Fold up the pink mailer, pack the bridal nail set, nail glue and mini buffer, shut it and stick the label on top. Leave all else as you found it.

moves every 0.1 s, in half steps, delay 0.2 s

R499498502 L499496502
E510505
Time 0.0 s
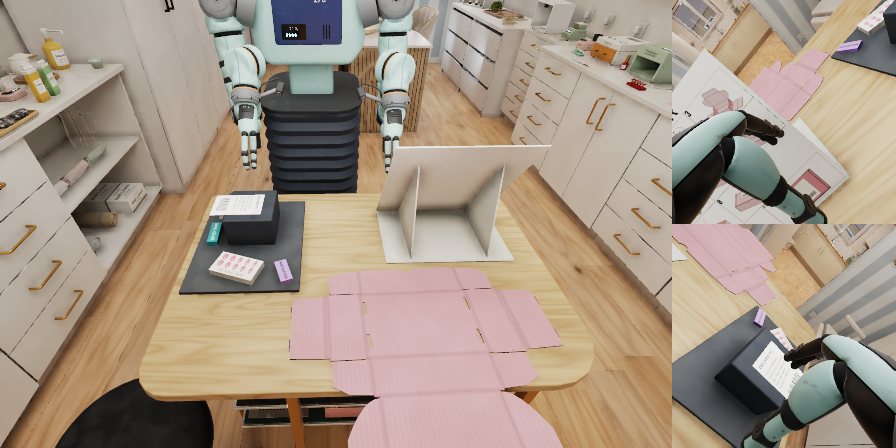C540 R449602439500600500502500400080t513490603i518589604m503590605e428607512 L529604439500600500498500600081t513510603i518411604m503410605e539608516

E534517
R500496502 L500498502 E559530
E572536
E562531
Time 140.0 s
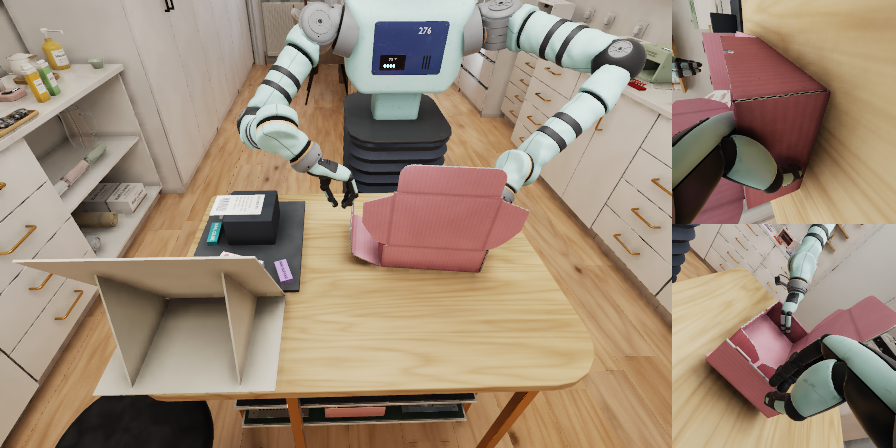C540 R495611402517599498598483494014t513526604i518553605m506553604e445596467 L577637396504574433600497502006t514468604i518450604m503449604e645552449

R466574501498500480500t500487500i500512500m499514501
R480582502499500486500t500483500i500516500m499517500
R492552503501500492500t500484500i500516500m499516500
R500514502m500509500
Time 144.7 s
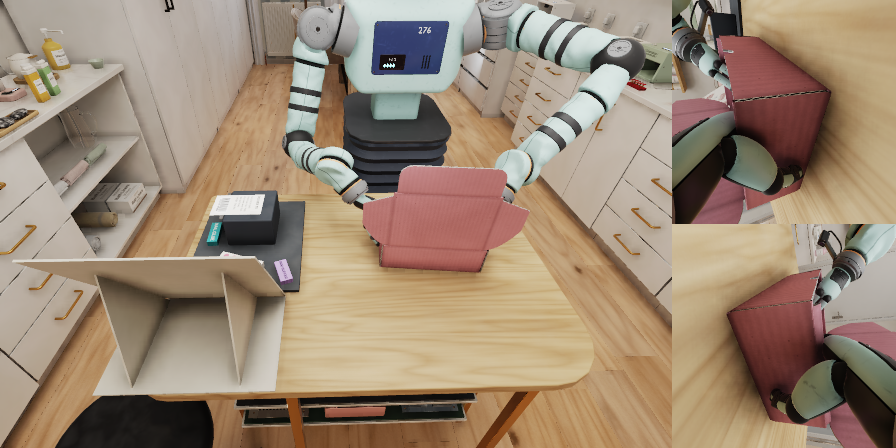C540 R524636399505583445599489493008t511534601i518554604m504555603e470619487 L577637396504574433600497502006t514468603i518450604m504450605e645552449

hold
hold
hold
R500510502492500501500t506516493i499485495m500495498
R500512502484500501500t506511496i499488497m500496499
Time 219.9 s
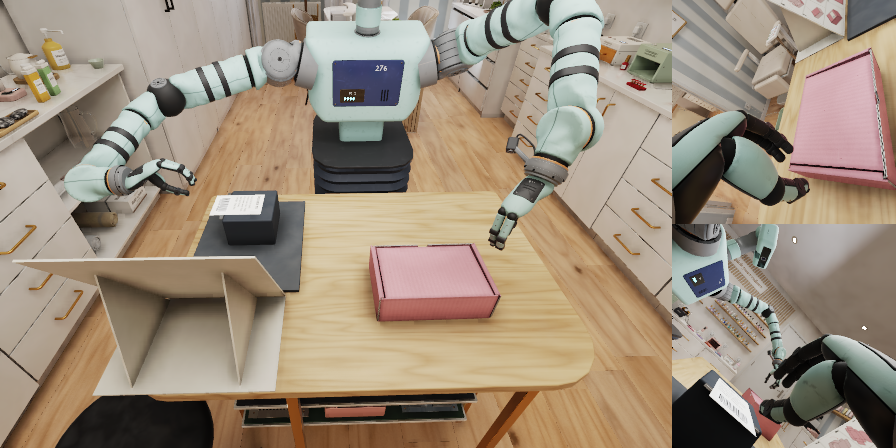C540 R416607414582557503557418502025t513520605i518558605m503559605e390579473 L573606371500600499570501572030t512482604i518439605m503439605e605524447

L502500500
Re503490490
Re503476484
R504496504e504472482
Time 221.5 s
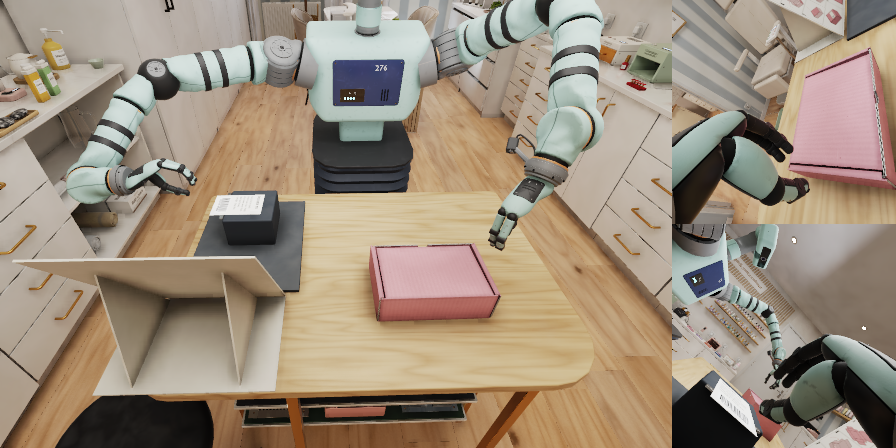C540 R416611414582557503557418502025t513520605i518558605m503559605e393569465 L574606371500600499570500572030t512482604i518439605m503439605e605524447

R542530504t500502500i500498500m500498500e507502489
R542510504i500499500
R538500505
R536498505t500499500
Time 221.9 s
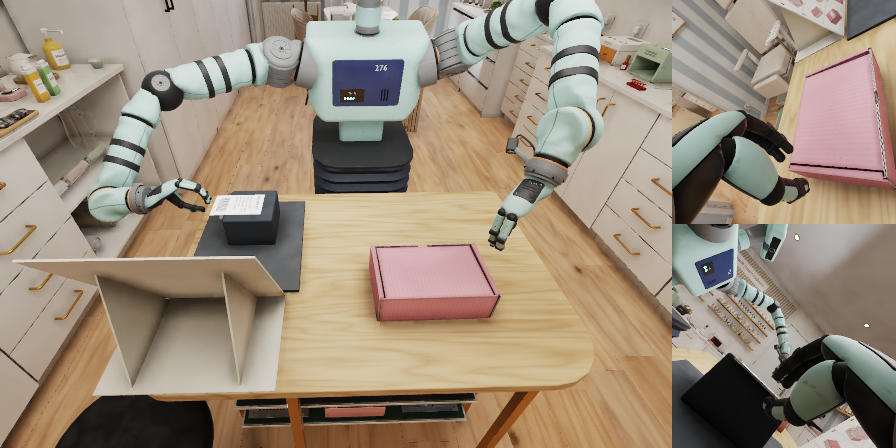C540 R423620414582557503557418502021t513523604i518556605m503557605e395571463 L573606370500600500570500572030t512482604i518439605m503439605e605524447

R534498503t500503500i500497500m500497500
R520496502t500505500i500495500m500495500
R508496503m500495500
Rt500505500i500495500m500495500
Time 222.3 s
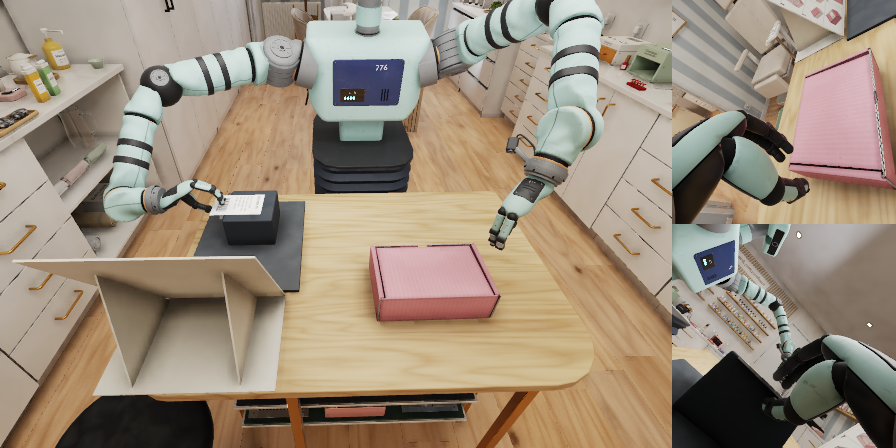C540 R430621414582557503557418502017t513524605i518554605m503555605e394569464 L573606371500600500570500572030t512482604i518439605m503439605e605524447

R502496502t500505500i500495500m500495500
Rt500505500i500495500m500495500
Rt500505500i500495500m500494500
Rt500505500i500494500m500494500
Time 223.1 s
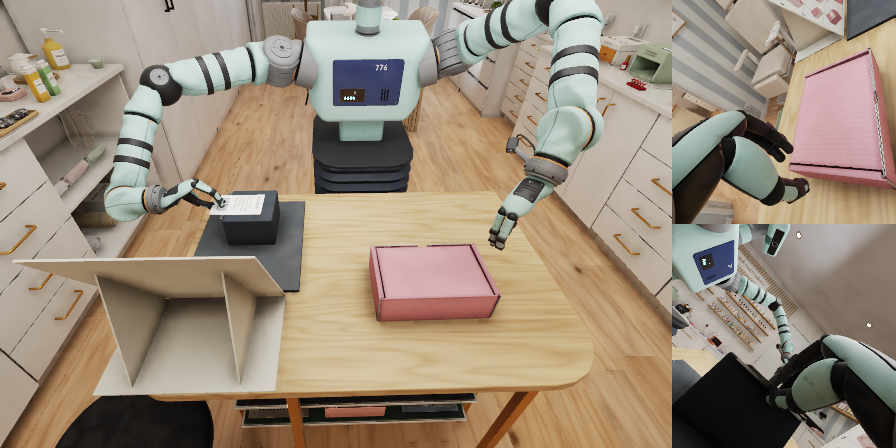C540 R430620414582557503557418502001t513533604i518546605m503547606e394569464 L574606371500600499570500572030t512482604i518439605m503439605e605524447

R500496502t504528483i498478487m501486492
R500484502t504527484
R500466502
R496452502
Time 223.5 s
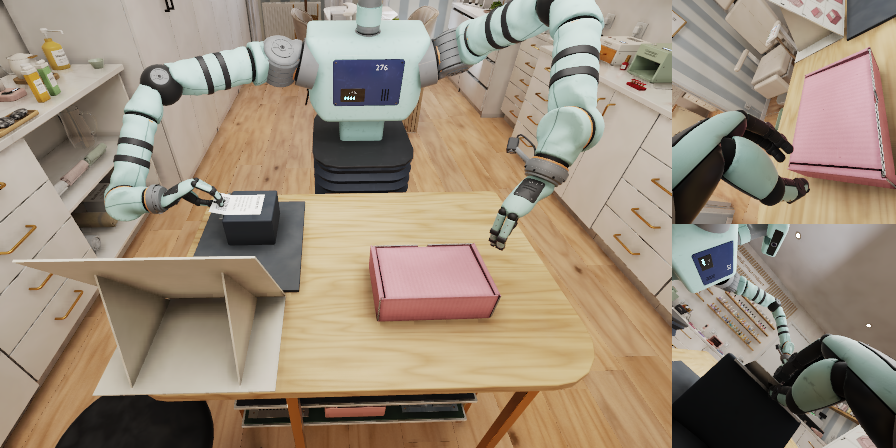C540 R430619414582557503557418502000t513537603i518544605m501545605e394568464 L574606371500600499570500572030t512482604i518439605m503439605e605524447

R494444503m503490494
R496438504
R498434504
R498430504
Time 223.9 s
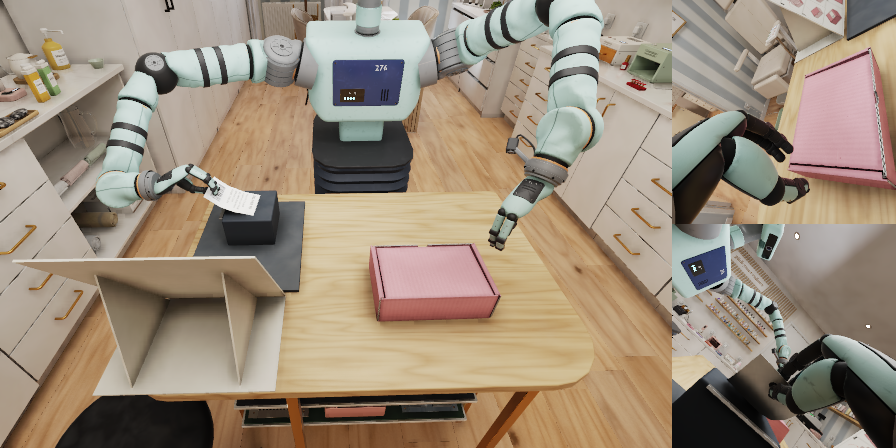C540 R429608414582557503557418502000t513537603i517544604m501544604e392561468 L573606371500600500570500572030t512482604i518439605m503439605e605524447

R498432502
R498458502
R500484502
hold
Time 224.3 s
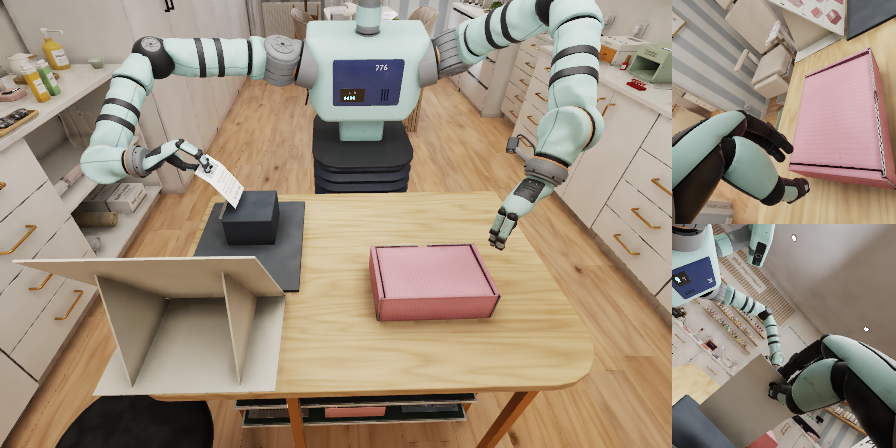C540 R428595414582557503557418502000t513537603i517544604m501544604e391555472 L574606371500600499570500572030t512482604i518439605m503439605e605524447

Rt503526485i499479488
hold
hold
hold
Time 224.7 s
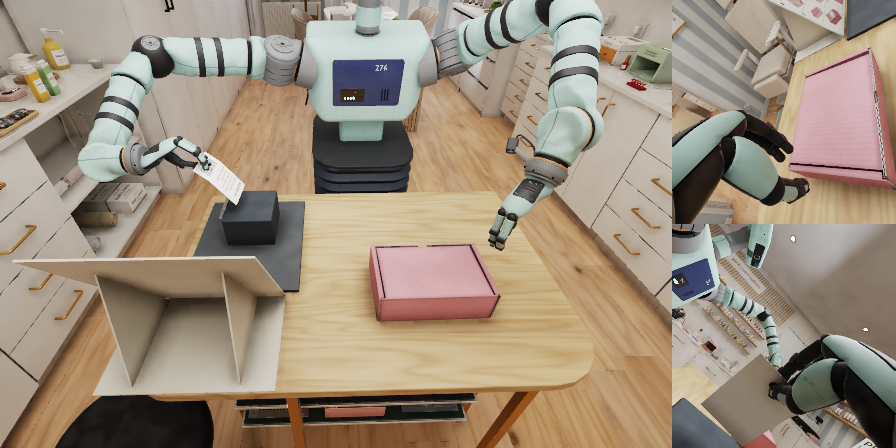C540 R428595414582557503557418502000t513537603i517544604m501544604e391555472 L573606371500600500570500572030t512482604i518439605m503439605e605524447

R500498502
hold
R502496502
hold
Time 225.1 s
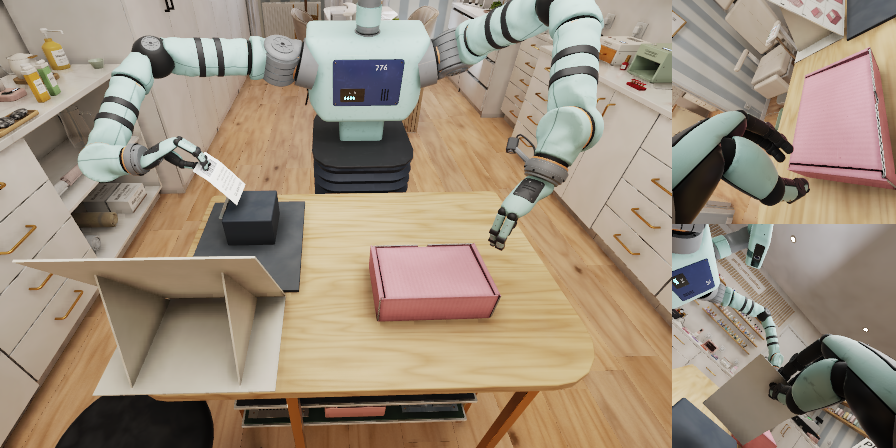C540 R428595414582557503557418502000t513537603i517544604m501543604e391556472 L573606371500600500570500572030t512482604i518439605m503439605e605524447

hold
R541496488498514500500
R583494473498530502500t502526485e499478512
R595492468500534502500e499480510
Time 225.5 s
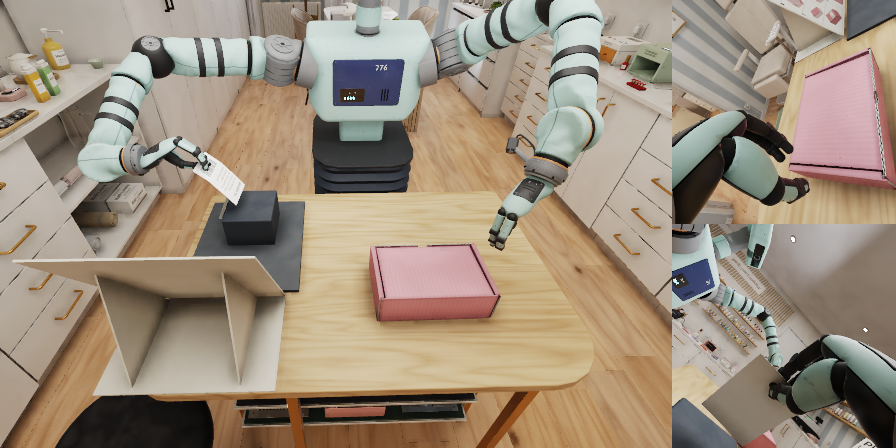C540 R431595412582557499557418500000t513537603i517544604m501543604e390555473 L573606371500600500570500572030t512482604i518439605m503439605e605524447

R595494468500536502500e499488508
R595494468498536502500e502492500
R595494466498536500500e505492492
R595494466498536500500e505502484
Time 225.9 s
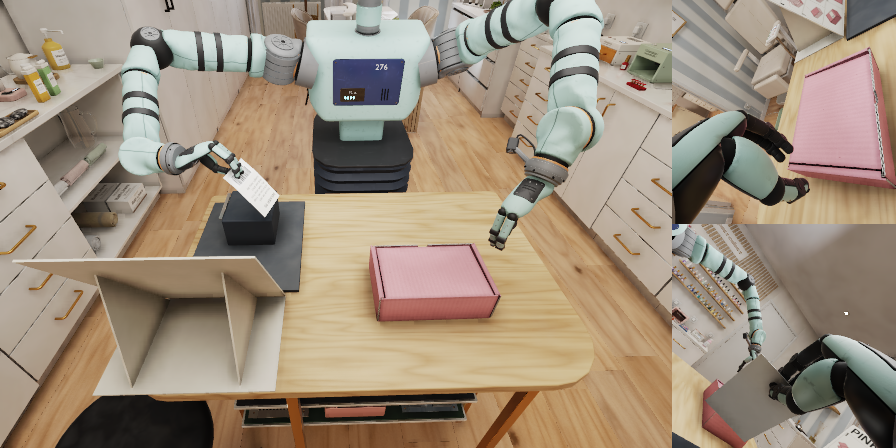C540 R452595404579558478556419486000t513537603i517544604m501544604e390551475 L574606371500600500570500572030t512482604i518439605m503439605e605524447

R595494468498536502500e508510477
R595496470498536502500e511518467
R597496473498536502500e516530457
R597498475498536500500t501525485i499478487m503490494e521540450
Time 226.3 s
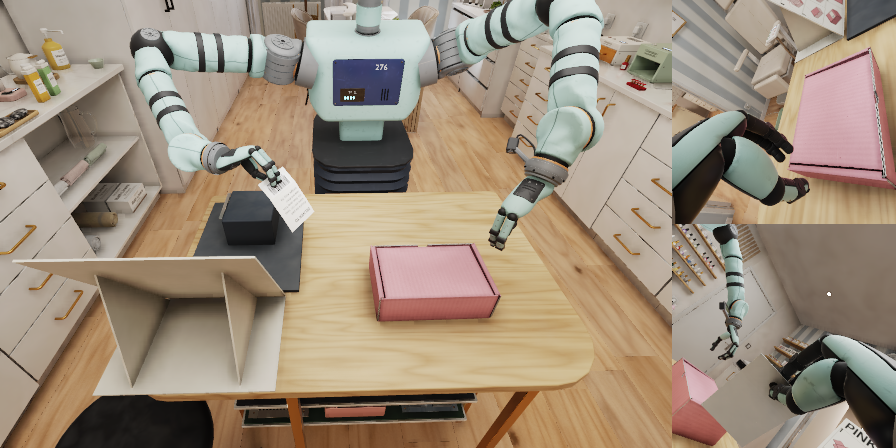C540 R473594395570558458551418473000t513537603i517544604m501544604e392553470 L574606371500600500570500572030t512482604i518439605m503439605e605524447

R597500477498534500500e536536433
R597500477500534502500
R599504475500536502500
R601504475500538504500
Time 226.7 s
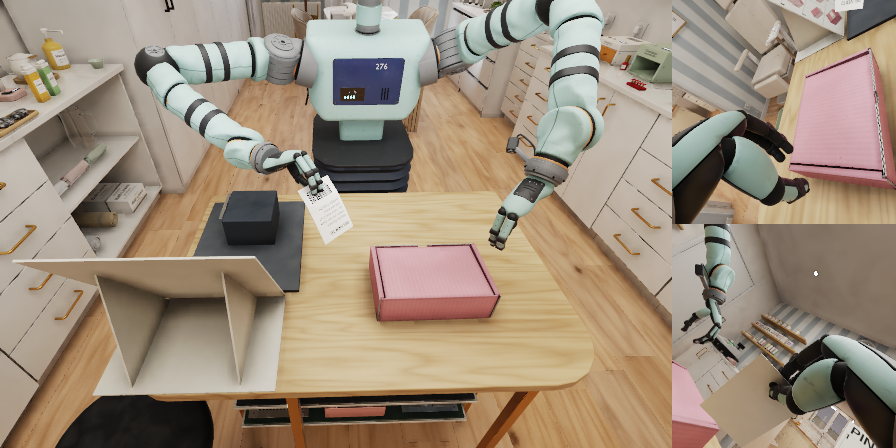C540 R494594388557557441542418461000t512537603i517544604m502544604e400559456 L574606371500600500570500572030t512482604i518439605m503439605e605524447

R601504475500538504500
R601504475498538504500
R601502475498538504500
R601500475500536502500e640516442
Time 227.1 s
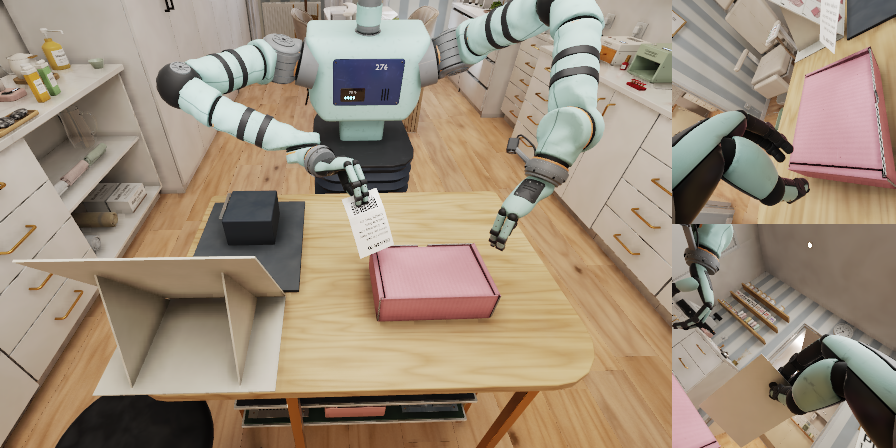C540 R515596381537558427531418451000t512537603i517544604m502544604e423563436 L574606371500600500570500572030t512482604i518439605m503439605e605524447

R599500475500536502500e648512457
R592504478498534502500e645516475
R584508482498530502500e631520490
R555520487500520500500e592524500
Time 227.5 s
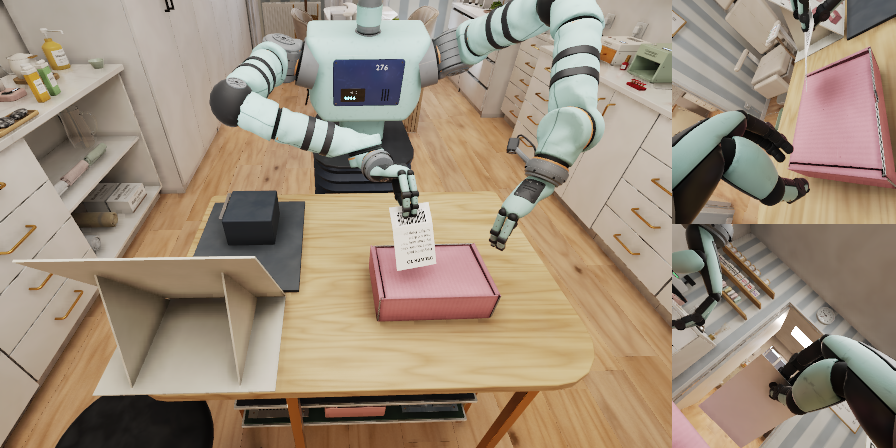C540 R536597374516558420518418445000t512537603i517544604m502544604e453566426 L574606371500600500570500572030t512482604i518439605m503439605e605524447

R525530494500510500500
R504520500
hold
hold
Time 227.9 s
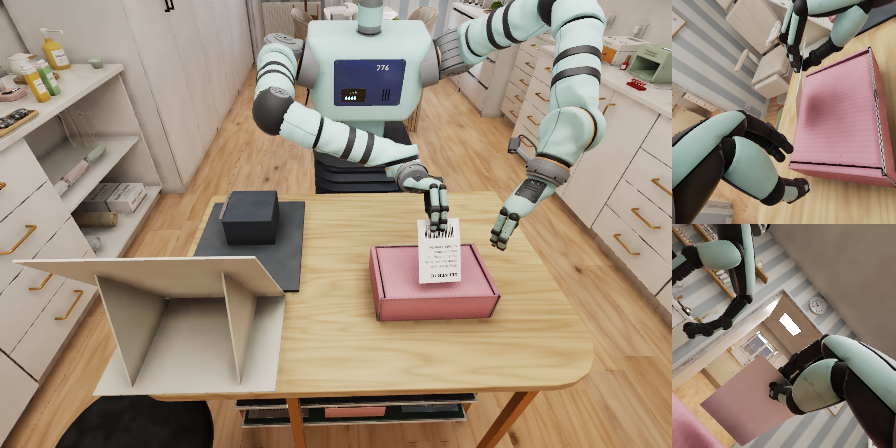C540 R543603372508558419513418444000t512537603i517544604m502544604e466570426 L574606371500600500570500572030t512482604i518439605m503439605e605524447

hold
hold
hold
hold
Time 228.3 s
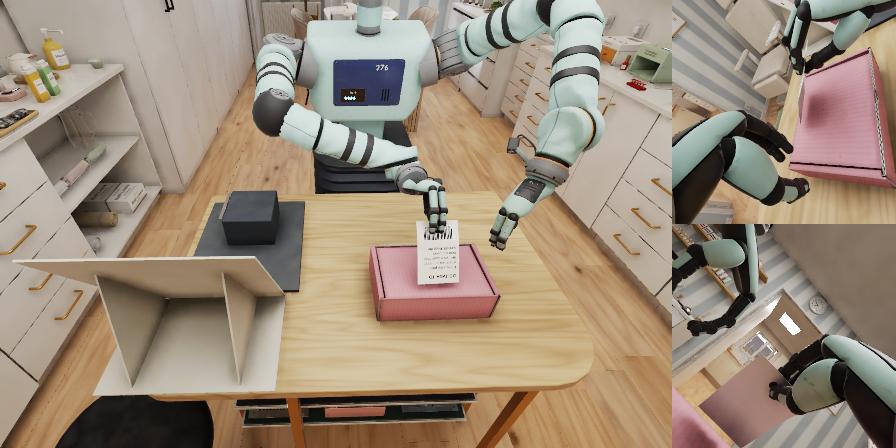C540 R543603372508558419513418444000t512537603i517544604m502544604e466570426 L574606371500600499570500572030t512482604i518439605m503439605e605524447

R494498501
hold
hold
R499506494
R499518488t501524486i499477486
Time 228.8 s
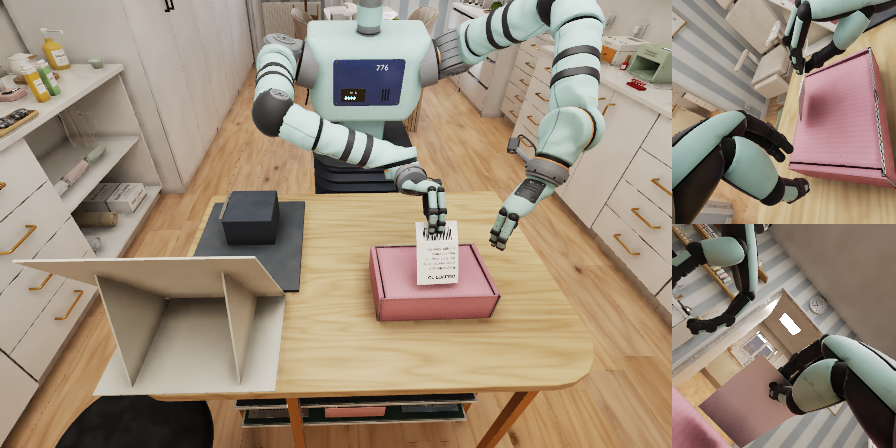C540 R543603372508558419513418444000t512537603i517544604m502544604e466571426 L574606371500600500570500572030t512482604i518439605m503439605e605524447

R498524500
R497526514
R496528524
R497530528 L492498499500502500500
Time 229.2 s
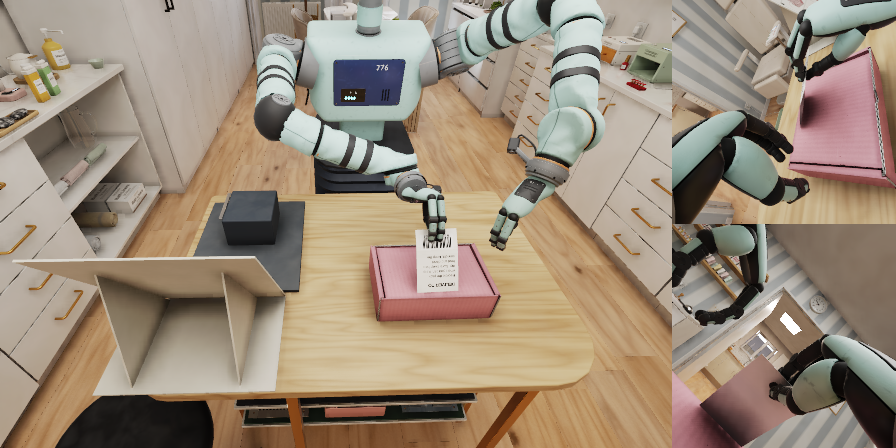C540 R543608371508558419513418444000t512537603i517544604m502544604e467575427 L574606371500600500570500572030t512482604i518439605m503439605e605524447

R497534528 L463512483504508504500e485540468
R496536524 L433530464507514507500e474574449
R497534516e504514504 L422538457508518505500e465590445
R497530512e510518505 L417538458506518505500e454594450
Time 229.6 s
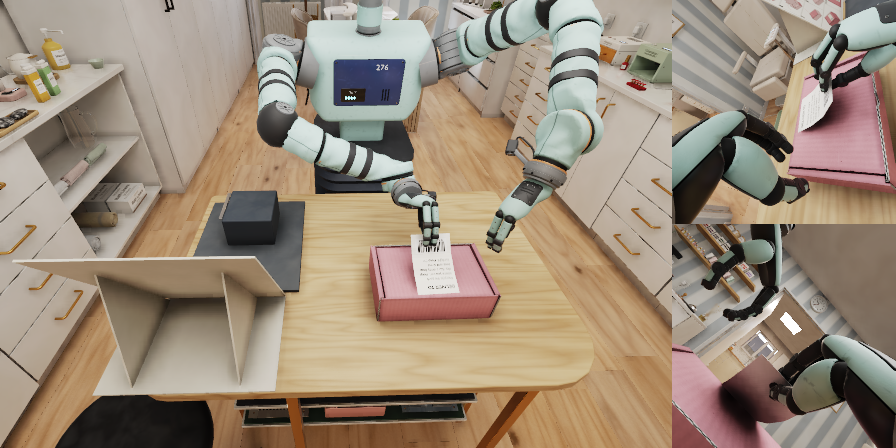C540 R543616377508557419513418444000t512537603i517544604m502544604e468579428 L566609366497600503574500567030t512482604i518439605m503439605e602531442

R499514508 L416536472498518500500e449576463
L421536487490518495500e446552475
R497494506 L442534497490512495500
Rt500519491i499482491m502491495 L470532501492506497500
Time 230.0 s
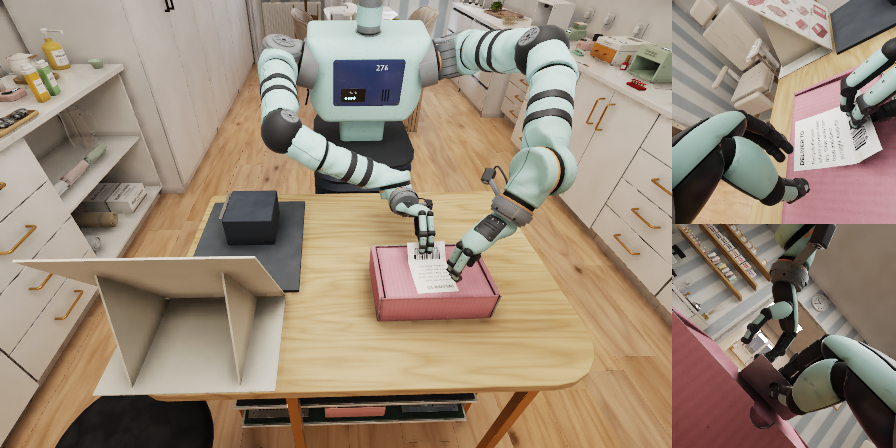C540 R543621378508558419513418444000t512537603i517544604m502544604e469581428 L551618359498600505582499558030t512482604i518439605m503439605e591546433

Rt500507498i500494498m501497499 L488524503
R500494502t500499500i500501500m500501500 L498520504
R500494502t500499500
R500494500t500499499i499502499m500502499 Lm500498501
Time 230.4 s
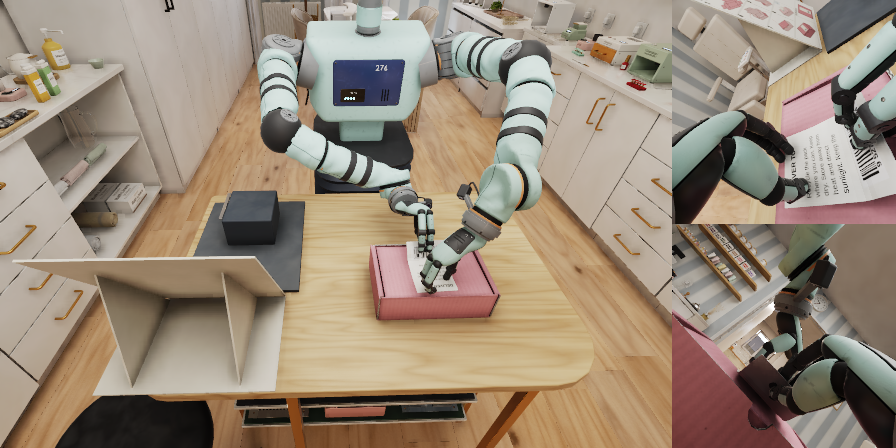C540 R543620379508557419513418444000t512536603i517544605m501544604e469581428 L545622359499600500584501554029t512482604i518441605m503440605e589550432

R500496500t500498500i500502500m500503500
R500496504t500494500i500506500m500507500 L500518504i500497501
R499496508t501491501i500507501m501507501 Lt501499501
R499496510t501490501i501505501 Li500496501m500497502
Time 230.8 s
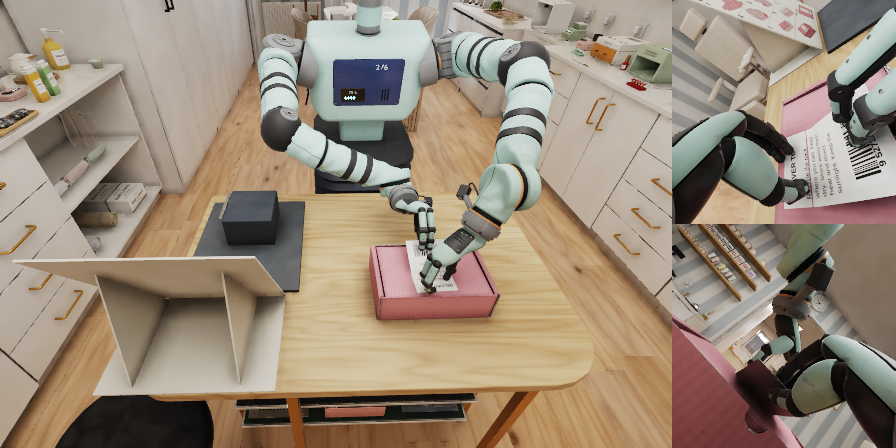C540 R543620379508557419513418444000t512534603i517547604m501547604e469581428 L545622359499600499584501554029t512483604i518441605m503441604e589550432

R499496514t501492500
R499494516t501493500i501502500m501503501 Li500495501m500496502
R498494518500500500500t500494500
R500494520 Lt500498500i500495501m500495502
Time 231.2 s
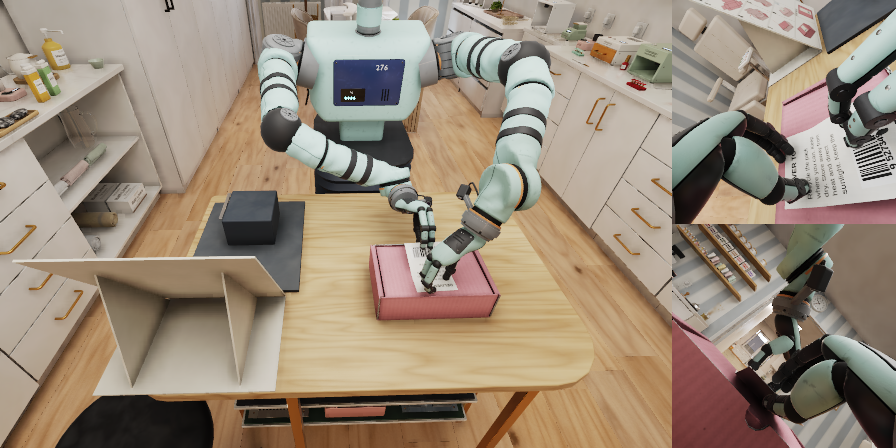C540 R542620380508557418513418444015t513525604i518553605m502553605e469581428 L545622359500600500584500554029t513483605i518441605m504441605e588550432

R500494522 Li500495501
R500496524t499496500i500502500m500501500 Li500495501
R498496520t499500500 L500520502t499498499
R499498514i500502500m500502500 Lt499498499
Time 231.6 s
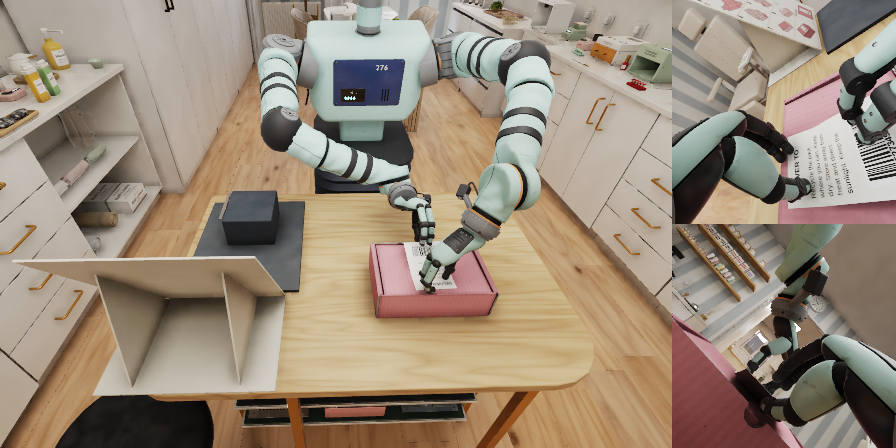C540 R542619384508557418513418444021t513520604i518554605m503555605e469580428 L545622359499600500584501554030t514483605i518440605m504440605e589550432

R499498516t500502500
R496496520t500501500i500502500m500502500e506490501
R496496520e508488501 Lm499496501
R498496518 Li499495501m499495501
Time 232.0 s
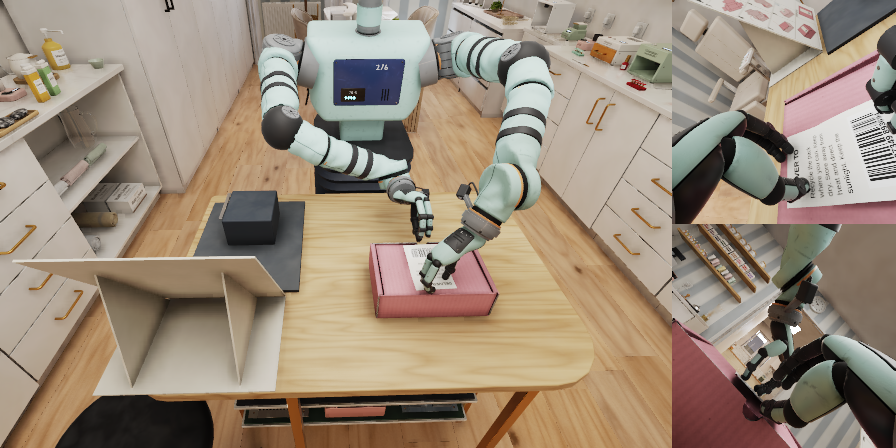C540 R542619388508557418513418444023t512521604i518556605m503557605e469579428 L545622359499600499584502554029t513482604i518440605m504440605e589550432

R499498512 Lt499499500
hold
Li500494501
hold
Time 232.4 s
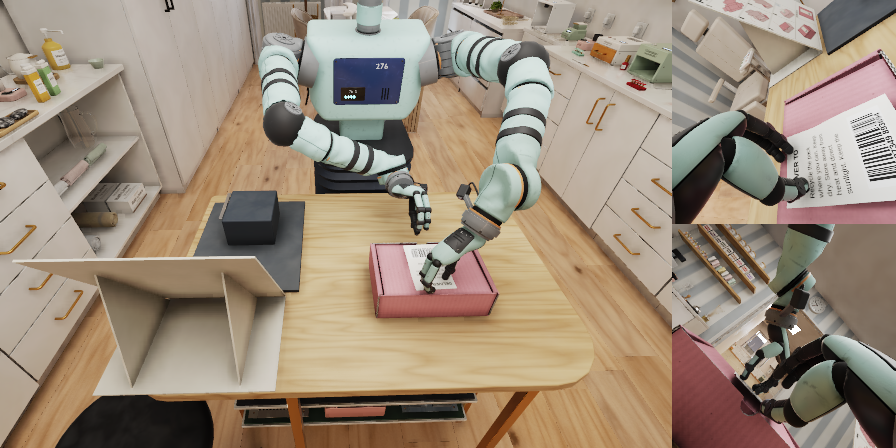C540 R542619392508557418513418444024t512521604i518558605m503558605e470578428 L545622359499600499584502554030t513482604i517440605m503439605e589550432

hold
Lm500496502
R500500496
Lm501497502
R500500496
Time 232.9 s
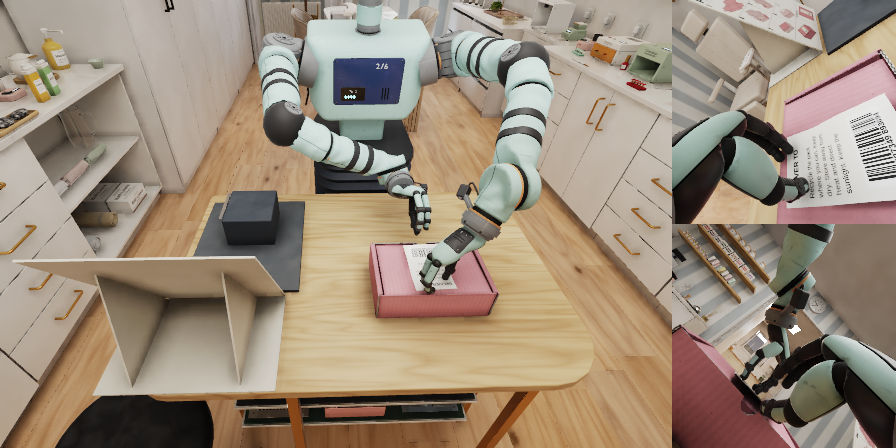C540 R542619392508557418513418444024t512521604i518558605m503558605e470578428 L545622359499600499584502554030t513481604i517440605m503439605e589550432

hold
Lt499500501i500494501
hold
R482490504500496496500t500495500i500505500m500505500 L499510510
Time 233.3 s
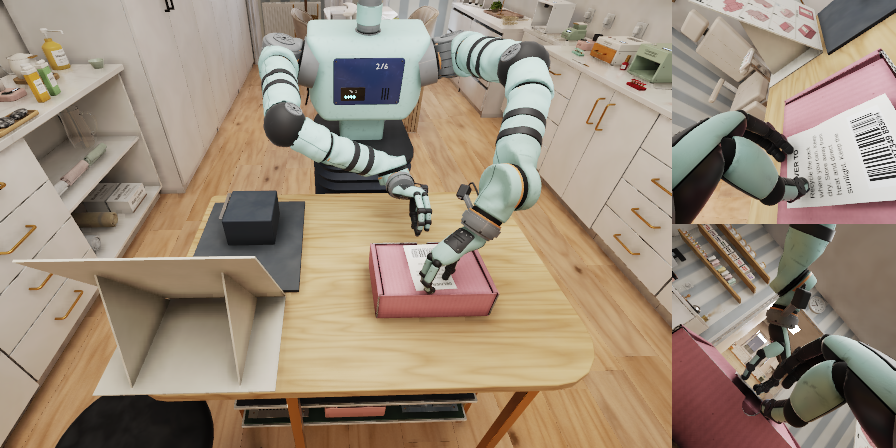C540 R542619391508557418513418444024t512521604i518558605m503558605e470578428 L545622359499600499584502554030t513482604i518440605m503439605e589550432

R453472512501490492500 L500494526502504498500i500494501
R426466499499480486500e398470491 L496486542
R410472472498466480500e361472503 L495488554i500501500
R404478455498460474500e350472521 L495498552t501501499i500504499m500502499
